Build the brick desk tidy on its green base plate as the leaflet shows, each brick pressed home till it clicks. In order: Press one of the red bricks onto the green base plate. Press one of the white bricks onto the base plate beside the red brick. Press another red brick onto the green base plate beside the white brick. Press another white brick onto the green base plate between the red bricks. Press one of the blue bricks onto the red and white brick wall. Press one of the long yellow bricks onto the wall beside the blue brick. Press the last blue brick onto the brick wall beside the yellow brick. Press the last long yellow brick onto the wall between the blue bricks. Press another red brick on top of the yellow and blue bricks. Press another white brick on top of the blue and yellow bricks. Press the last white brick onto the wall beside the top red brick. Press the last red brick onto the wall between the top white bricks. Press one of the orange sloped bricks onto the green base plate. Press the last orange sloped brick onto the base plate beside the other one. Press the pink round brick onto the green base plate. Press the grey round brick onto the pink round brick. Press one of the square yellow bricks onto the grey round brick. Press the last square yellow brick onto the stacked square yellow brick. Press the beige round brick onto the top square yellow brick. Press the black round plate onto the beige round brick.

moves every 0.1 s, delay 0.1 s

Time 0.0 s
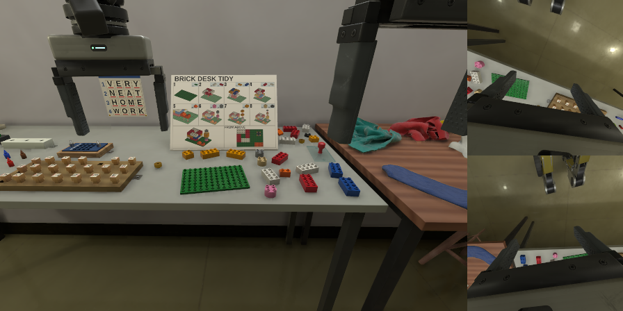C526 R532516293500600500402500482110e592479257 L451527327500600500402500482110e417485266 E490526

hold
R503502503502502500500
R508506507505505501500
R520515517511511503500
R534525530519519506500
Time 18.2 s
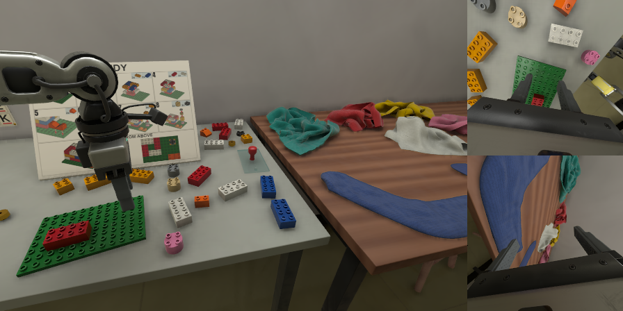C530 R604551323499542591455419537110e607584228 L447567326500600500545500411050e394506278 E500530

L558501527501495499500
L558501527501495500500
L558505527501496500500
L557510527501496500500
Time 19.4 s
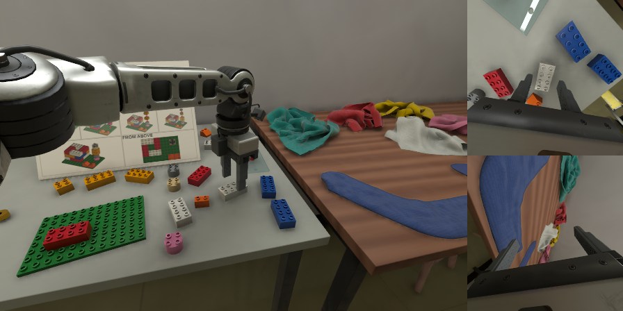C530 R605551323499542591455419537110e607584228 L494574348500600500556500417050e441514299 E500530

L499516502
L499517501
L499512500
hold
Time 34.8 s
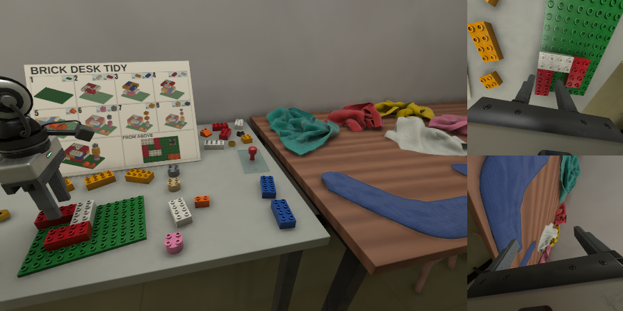C530 R605551323499542591455419537110e607584228 L411572325500600500528500404041e376519262 E500530

L553493507500538500500
L555499507500539500500
L555500507500539500500
L555500507500540500500e532493529
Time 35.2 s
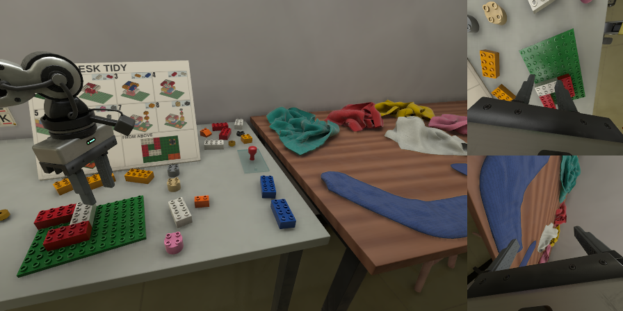C530 R605551323499542591455419537110e607584228 L432567328500600500475500403041e385514273 E500530

L555503507499539499500e535494528
L554507508500538499500
L545512506500532499500
L531515504500523500500
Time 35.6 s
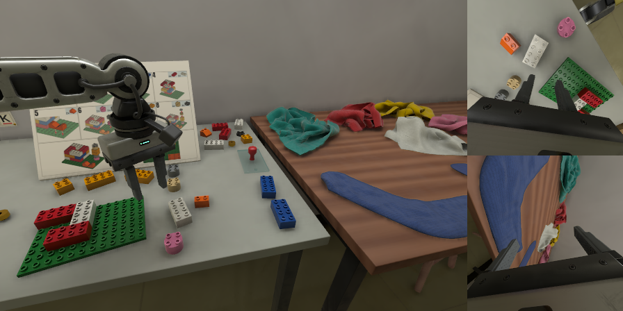C530 R605551323499542591455419537110e607584228 L456568331500600500426500433041e400512286 E500530

L517514502500513500500
L507510501
L501505500
L499502500
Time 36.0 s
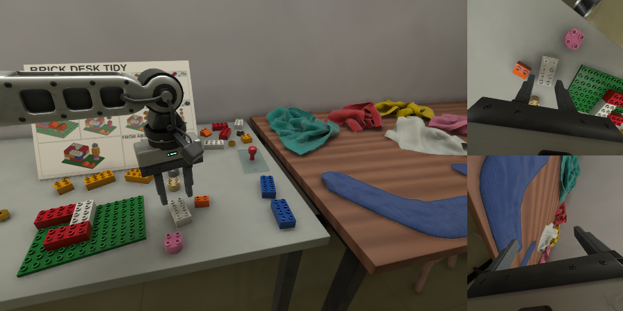C530 R604551323499542591455419537110e607584228 L465574333500600500413499451041e406515291 E500530

hold
hold
L499508500
L498516500
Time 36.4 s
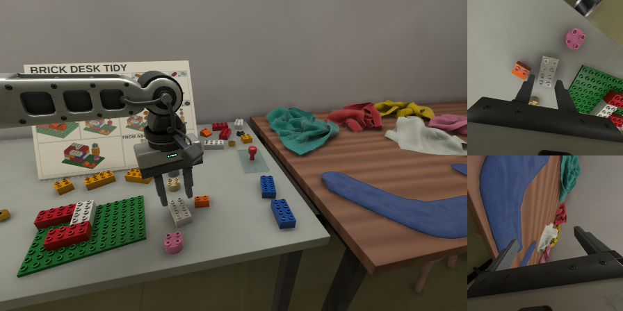C530 R605551323499542591455419537110e607584228 L465574333500600500413500451041e406515291 E500530

L498517500
L499512500
hold
L500502500
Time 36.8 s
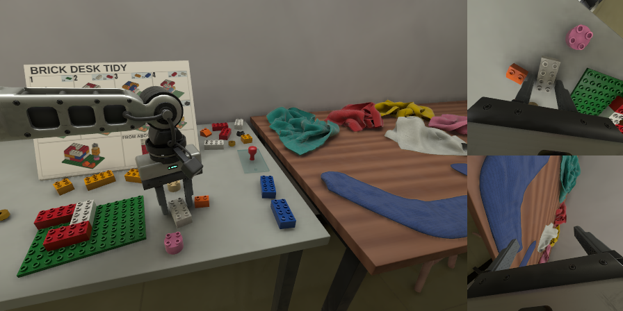C530 R605551323499542591455419537110e607584228 L464581333500600499413500451041e406518291 E500530

hold
hold
L500500500500500500460
hold
hold
